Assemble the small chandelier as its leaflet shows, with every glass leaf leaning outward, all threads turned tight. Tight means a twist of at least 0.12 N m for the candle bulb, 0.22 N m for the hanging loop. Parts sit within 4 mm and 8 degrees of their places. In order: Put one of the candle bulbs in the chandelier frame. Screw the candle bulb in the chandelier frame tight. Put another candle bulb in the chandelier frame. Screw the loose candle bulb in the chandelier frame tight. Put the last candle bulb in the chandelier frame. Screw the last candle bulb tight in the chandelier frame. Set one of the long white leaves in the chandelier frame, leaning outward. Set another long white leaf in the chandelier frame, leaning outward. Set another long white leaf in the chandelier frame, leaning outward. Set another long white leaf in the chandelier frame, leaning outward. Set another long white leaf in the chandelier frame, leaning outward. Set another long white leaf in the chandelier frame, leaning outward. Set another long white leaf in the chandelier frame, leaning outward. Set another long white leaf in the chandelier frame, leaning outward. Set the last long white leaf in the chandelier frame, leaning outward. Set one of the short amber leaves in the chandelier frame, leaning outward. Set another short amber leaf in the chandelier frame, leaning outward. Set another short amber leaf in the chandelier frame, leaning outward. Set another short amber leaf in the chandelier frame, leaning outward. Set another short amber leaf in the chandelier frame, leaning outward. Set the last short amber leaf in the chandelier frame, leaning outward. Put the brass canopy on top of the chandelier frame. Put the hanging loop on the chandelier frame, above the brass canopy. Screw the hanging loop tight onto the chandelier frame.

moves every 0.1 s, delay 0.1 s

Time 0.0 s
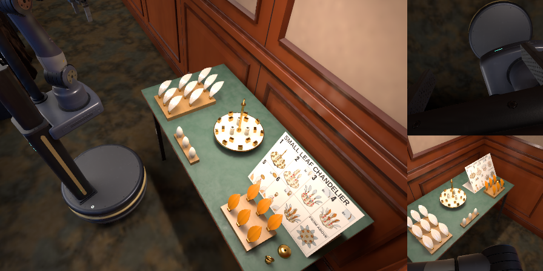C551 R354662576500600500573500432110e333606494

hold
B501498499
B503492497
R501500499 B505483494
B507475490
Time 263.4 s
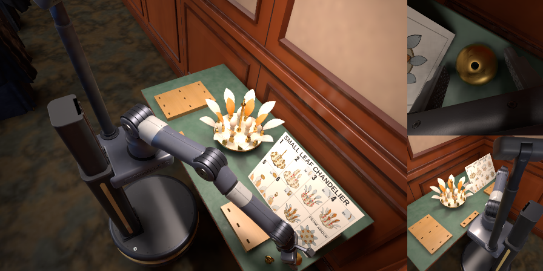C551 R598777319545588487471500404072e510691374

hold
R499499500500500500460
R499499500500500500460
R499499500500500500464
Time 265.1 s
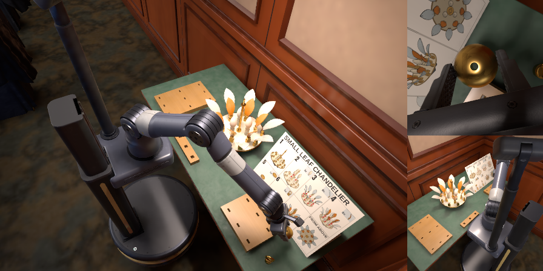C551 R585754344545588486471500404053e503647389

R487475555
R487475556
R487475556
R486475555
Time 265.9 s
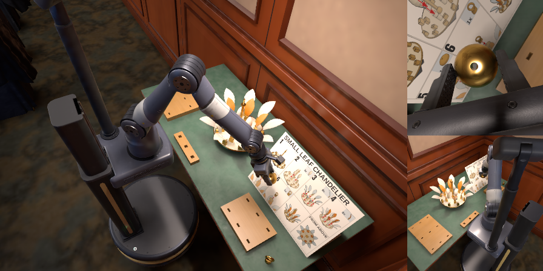C551 R573733392545588486471500404053e488621417

R487475554
R487476555
R487476555
R487475555
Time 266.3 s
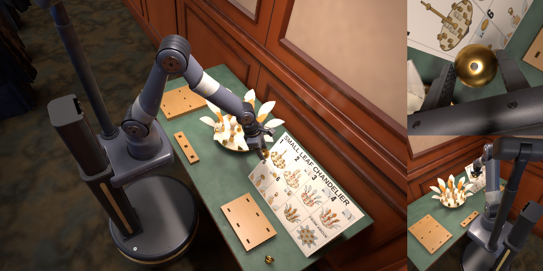C551 R567722416545588486471500404053e477614429

R487475555
R487475555
R487476555
R488476554
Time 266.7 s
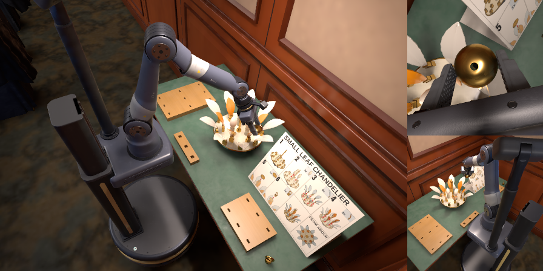C551 R561712440545588486471500404053e467610436

R488476554
R487476554
R488477552
R490482543
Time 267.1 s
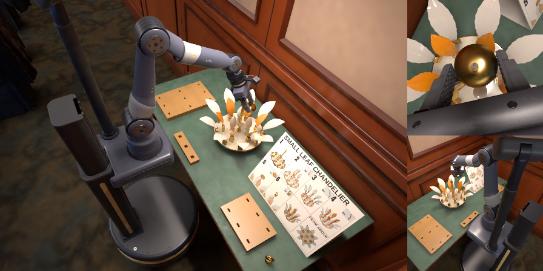C551 R555701464545588486471500404053e462609441

R493488532
R497494517
hold
hold
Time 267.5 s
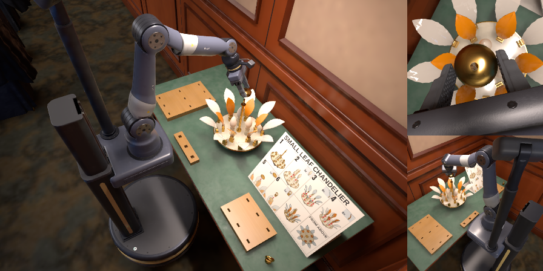C551 R553697476545588486471500404053e462609444

hold
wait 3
R500500498
hold
hold
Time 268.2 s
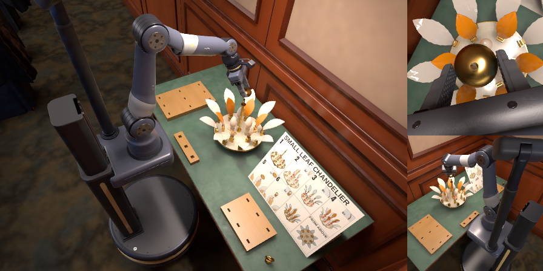C551 R553697475545588487471500404053e462609444

hold
R499510498
R499520498
R499520498500500501500
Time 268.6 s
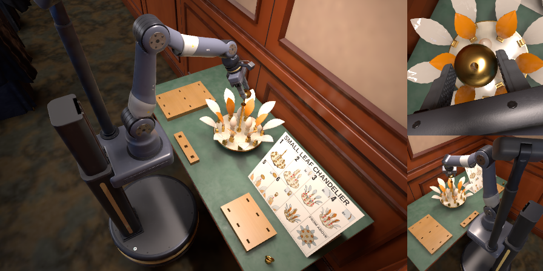C551 R553702475545588487471500404053e463610445

R499513499
R499509499
R499508499
hold
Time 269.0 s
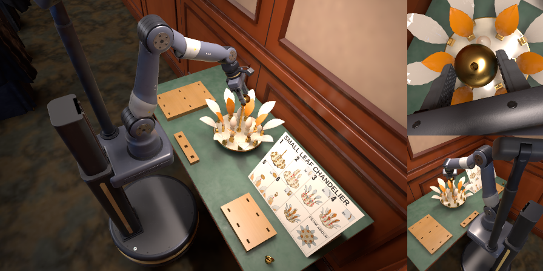C551 R553707475544589487471500404053e466611446

hold
R500499500
hold
R499501499
R499506499
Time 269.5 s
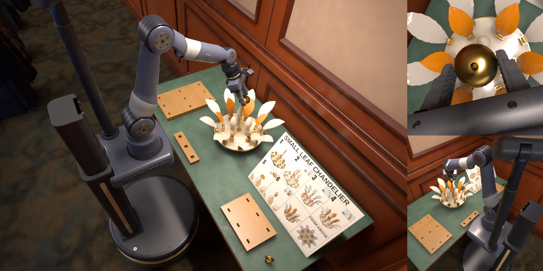C551 R553707475544589487471500404053e466611446

R500512499
R500515499
R499514499
R499508500
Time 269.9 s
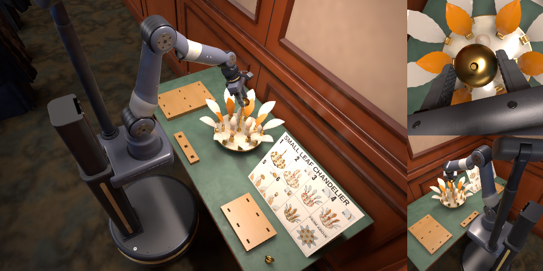C551 R553713475544589487471500404053e468612448

hold
hold
R500502499501500500513
hold
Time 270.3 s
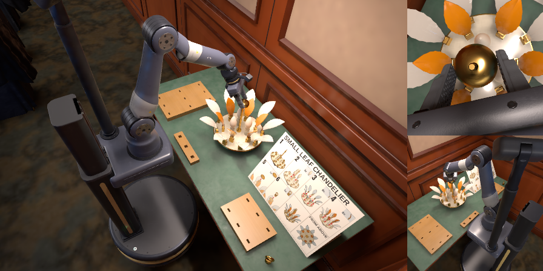C551 R553714475544589487471500404053e469612448

hold
hold
R498497500
R493486501
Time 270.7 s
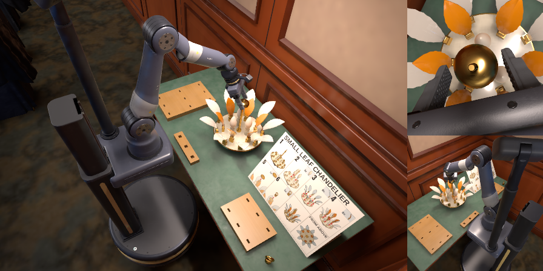C551 R553714475544589487471501404066e468612448

R488476500
R485475488500499501500
R487481473500499502500
R493494456501499503500
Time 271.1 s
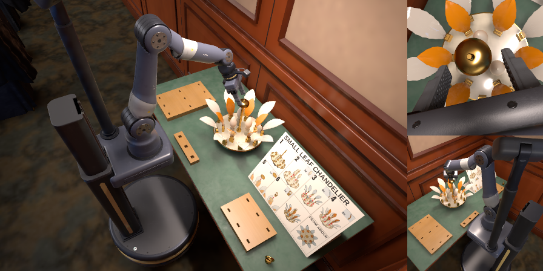C551 R548706472544589487472500404066e460609442

R498507445501498503500
R500513439501497503500
R501514439500497503482
R502514440500498503500
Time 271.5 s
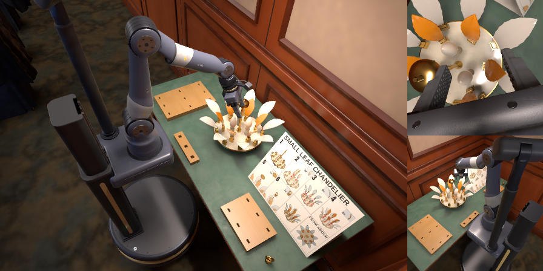C551 R547709448540591491475501403066e457607434

R502515441500498503500
R503516441500498503500
R504516442500498503500
R505517441500498503500
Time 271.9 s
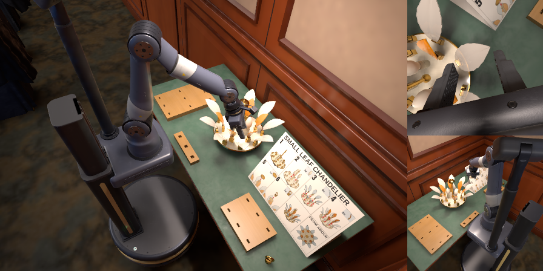C551 R548715422536593493479500402048e463609428

R505517442500498503500
R506518442500497503500
R507519442500497503500
R508520443500498503500
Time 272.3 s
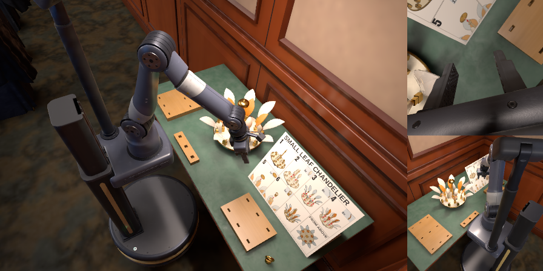C551 R551723397532595495483501402048e473613417

R508520443500498503500
R509520444500498503500
R509521444500498503500
R510522445500498503500
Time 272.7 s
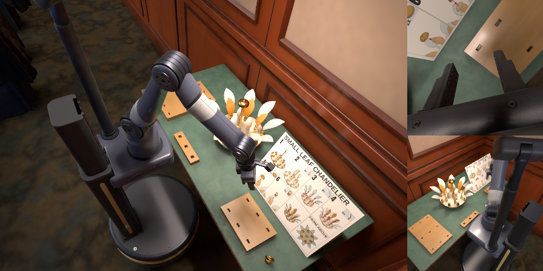C551 R555732372527596497486501401048e484623402

R511522445500498503500
R511523445499498503500
R511523446499498503500
R512523446500498503500
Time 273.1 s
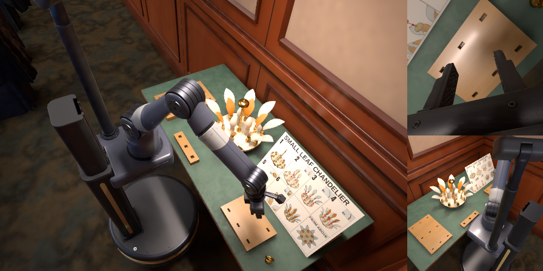C551 R560742347523597498489500401048e493638387

R513524447500498502500
R514525448499498502500
R513526452499498502500
R510527468
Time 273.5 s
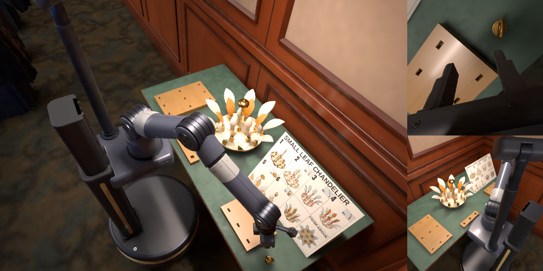C551 R566753324519598499493500400048e500660373

R506527485500499501500
R503516496
hold
hold
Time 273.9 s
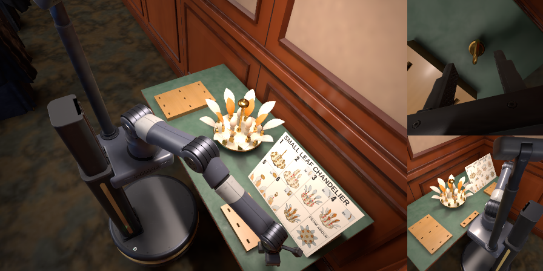C551 R568762317517599500494501400048e502670370

hold
hold
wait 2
R499498502
hold
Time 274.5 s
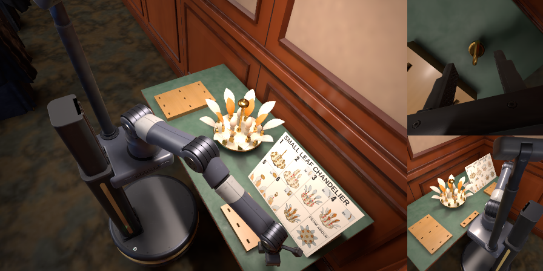C551 R568762318517599499494500400048e502669370

hold
hold
R501510500
R502521499
